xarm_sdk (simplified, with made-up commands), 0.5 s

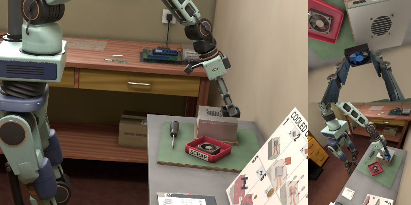R 658 -142 148, 47 -4 -88, 8 100 0, 55. Base. Camera 226 -1705 708, 11 94 -34, 99 -8 8
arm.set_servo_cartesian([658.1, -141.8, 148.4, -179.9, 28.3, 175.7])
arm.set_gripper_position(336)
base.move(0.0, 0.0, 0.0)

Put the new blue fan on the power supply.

arm.set_servo_cartesian([622.1, -70.1, 142.0, -179.5, 27.7, 171.5])
arm.set_gripper_position(307)
